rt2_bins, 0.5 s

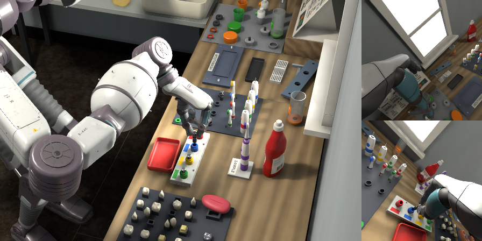R 620 94 86, 11 -19 -97, 97 22 7, 0, tips 21 45 153, 24 71 155, 8 55 79. L 513 652 318, 0 0 -100, -100 0 0, 119, tips 21 13 152, 30 -130 154, 6 -130 154. Camera 1278 -934 1269, -41 60 -68, 83 55 -2

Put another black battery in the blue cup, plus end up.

0 128 128 126 129 128 126 255 128 128 128 128 128 128 128 128 128 128 128 128 128 128 128 0 128 128 128 128 128 128 128 128 128
